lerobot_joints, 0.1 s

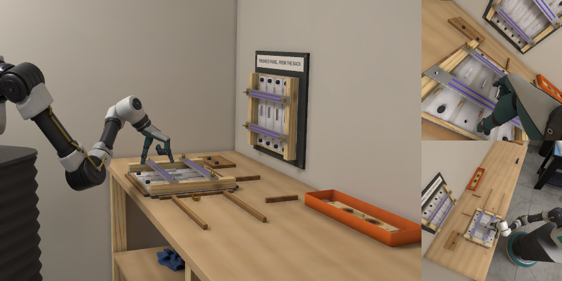R joints 19 23 109 -5 -103 47, 465 -410 83, -1 1 -100, 62 -78 -1, 66, tips 15 -9 124, 15 99 126, 6 43 75, -10 40 66, -22 39 59. Torso joints 356. Base. Camera -1306 -1205 509, 93 31 -18, 32 -95 1
{"j1.pos": 18.7, "j2.pos": 22.8, "j3.pos": 109.5, "j4.pos": -5.5, "j5.pos": -102.5, "j6.pos": 47.2, "grip.pos": 68, "thumb_x.pos": 15.0, "thumb_y.pos": -9.2, "thumb_z.pos": 123.8, "index_x.pos": 15.2, "index_y.pos": 99.4, "index_z.pos": 125.7, "middle_x.pos": 6.0, "middle_y.pos": 43.3, "middle_z.pos": 74.5, "ring_x.pos": -9.9, "ring_y.pos": 40.2, "ring_z.pos": 65.7, "little_x.pos": -21.6, "little_y.pos": 39.3, "little_z.pos": 59.2, "t1.pos": 355.6, "forward.pos": 0.0, "left.pos": 0.0, "turn_left.pos": 0.0}

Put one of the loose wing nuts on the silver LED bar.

{"j1.pos": 19.8, "j2.pos": 21.5, "j3.pos": 109.1, "j4.pos": -5.8, "j5.pos": -102.3, "j6.pos": 44.9, "grip.pos": 52, "thumb_x.pos": 15.0, "thumb_y.pos": 3.1, "thumb_z.pos": 123.3, "index_x.pos": 15.2, "index_y.pos": 90.0, "index_z.pos": 124.9, "middle_x.pos": 6.3, "middle_y.pos": 43.0, "middle_z.pos": 75.0, "ring_x.pos": -9.9, "ring_y.pos": 40.2, "ring_z.pos": 65.8, "little_x.pos": -21.5, "little_y.pos": 39.4, "little_z.pos": 58.9, "t1.pos": 355.6, "forward.pos": 0.0, "left.pos": 0.0, "turn_left.pos": 0.0}
